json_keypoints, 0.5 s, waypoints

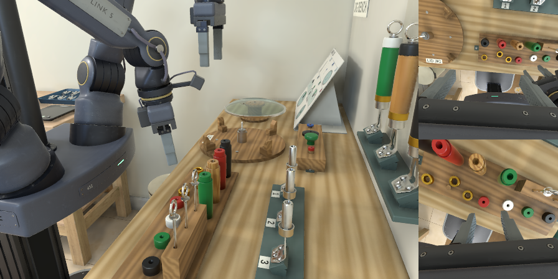R 378 -52 140, 12 6 -99, 46 -89 0, 43. L 428 119 322, 0 0 -100, 0 -100 0, 110. Base. Camera 637 -640 421, -26 89 -37, 96 27 -3
{"right": {"points": [362.8, -59.9, 258.6, 363.4, -24.4, 139.8, 392.1, -80.2, 139.9]}, "left": {"points": [428.2, 118.6, 441.9, 428.3, 53.6, 322.0, 428.2, 183.6, 321.9]}, "base": [0.0, 0.0, 0.000]}

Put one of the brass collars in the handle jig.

{"right": {"points": [357.7, -3.4, 169.8, 356.6, 36.8, 52.5, 396.9, -11.3, 52.4]}, "left": {"points": [428.2, 119.4, 441.8, 428.3, 54.2, 321.9, 428.3, 184.2, 321.8]}, "base": [-0.1, -0.1, 0.000]}
